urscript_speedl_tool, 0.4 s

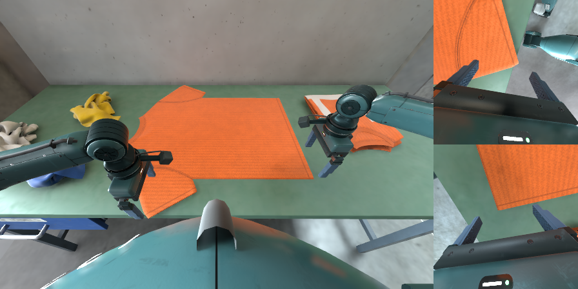R 315 427 328, 0 100 0, 2 0 100, 110. L -194 429 210, 0 100 0, -1 0 -100, 110. Base. Head 0 48. Camera 1311, 0 74 67, 100 0 0

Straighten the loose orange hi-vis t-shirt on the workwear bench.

speedl(in_tool([0.000, 0.000, 0.007, 0.00, 0.00, 0.00]), a=5) # right
rq_move(12) # right
speedl(in_tool([0.000, 0.000, 0.009, 0.00, 0.00, 0.00]), a=5) # left
rq_move(12) # left
set_base([0.000, 0.000, 0.000])
set_head([0.00, 0.00])
